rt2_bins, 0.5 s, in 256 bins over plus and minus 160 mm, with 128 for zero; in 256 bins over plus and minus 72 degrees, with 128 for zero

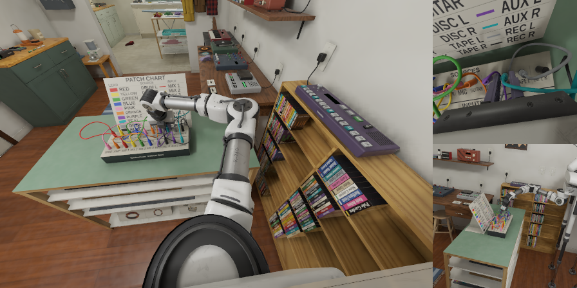R 842 178 846, 34 0 -94, 2 -100 0, 20. Base. Camera 248 -10 1358, 66 -8 -75, -12 -99 0

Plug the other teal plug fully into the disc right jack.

0 128 127 136 128 128 128 255 128 128 128
